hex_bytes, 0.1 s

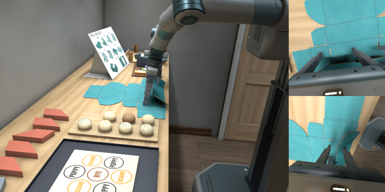R 69 442 1314, -6 97 -24, 100 5 -6, 50. L 35 473 1156, -15 99 1, 5 0 100, 128. Base. Camera 489, 2 37 93, 100 -5 0

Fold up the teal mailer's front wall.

8008008008008008009B1800800800800800800000800800800
